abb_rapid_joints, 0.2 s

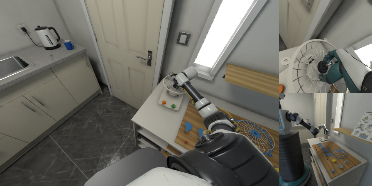R joints 11 50 87 29 -67 33, 471 -579 137, -1 -1 -100, 83 -55 0, 46, tips 15 16 125, 24 78 126, 7 77 125, -10 40 66, -21 39 59. Torso joints 385. Base. Head -26 47. Camera 70 -41 705, 60 -30 -74, -44 -90 0
MoveAbsJ [11.1,49.8,86.8,29.0,-66.9,33.4], vmax, fine, tool0;
g_MoveTo 46.4;
Set_thumb [15.1,16.1,124.6];
Set_index [24.0,77.6,125.6];
Set_middle [6.7,77.3,124.9];
Set_ring [-9.8,40.3,65.8];
Set_little [-21.0,39.4,59.2];
Set_torso [384.5];
Set_base [0.0,0.0,0.0];
Set_head [-26.1,47.1];

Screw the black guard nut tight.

MoveAbsJ [10.3,56.2,83.4,52.4,-58.8,4.5], vmax, fine, tool0;
g_MoveTo 46.0;
Set_thumb [14.9,15.9,124.6];
Set_index [24.2,77.9,125.6];
Set_ring [-9.9,40.3,65.3];
Set_little [-20.8,39.4,59.3];
Set_base [-0.1,-0.1,0.0];
